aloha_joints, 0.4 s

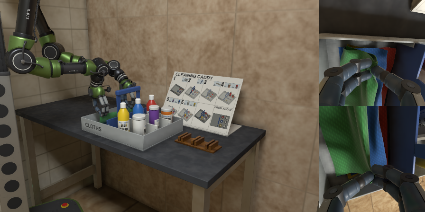R joints -5 -22 110 22 -94 76, 315 -201 93, 9 -28 -96, 32 -90 29, 0, tips 0 -5 142, 12 8 145, -12 7 145. L joints -31 12 69 45 -45 118, 504 -125 87, 8 -21 -98, 33 -92 22, 0, tips 0 7 143, 12 -9 145, -12 -6 145. Torso joints 838. Base. Camera -120 -1447 489, 51 82 -26, 85 -53 0
[-0.549, 0.212, 1.198, 0.788, -0.781, 2.063, 0.00, 0.000, 0.007, 0.143, 0.012, -0.009, 0.145, -0.012, -0.006, 0.145, -0.080, -0.383, 1.916, 0.387, -1.637, 1.319, 0.00, 0.000, -0.005, 0.142, 0.012, 0.008, 0.145, -0.012, 0.007, 0.145, 0.838, 0.000, 0.000, 0.000]

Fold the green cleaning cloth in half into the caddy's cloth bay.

[-0.567, 0.269, 1.023, 0.983, -0.663, 1.865, 0.00, 0.000, 0.001, 0.140, 0.012, -0.004, 0.143, -0.012, -0.001, 0.143, -0.074, -0.375, 1.834, 0.287, -1.539, 1.287, 0.00, 0.000, -0.001, 0.140, 0.012, 0.003, 0.143, -0.012, 0.001, 0.142, 0.838, 0.000, 0.000, 0.000]
